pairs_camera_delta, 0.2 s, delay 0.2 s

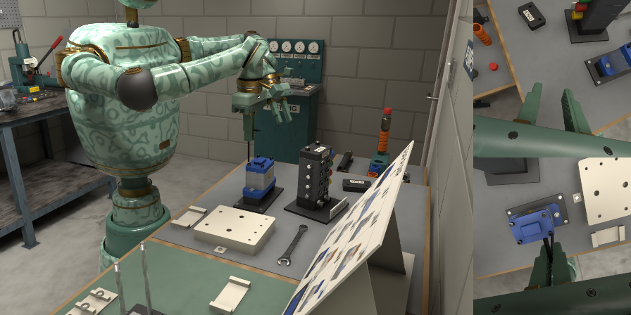R 34 -58 1011, 0 93 36, -49 31 -82, 5. L 157 -127 1264, 30 94 -17, -85 19 -49, 30. Base. Camera 506, 0 -93 -35

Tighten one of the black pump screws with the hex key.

R: position x=+0 y=+0 z=+0 rotation rx=-0.4 ry=-48.8 rz=-18.8 grip=-5 | L: position x=+0 y=+0 z=+0 | base forward=+0 left=+0 turn_left=+0.0
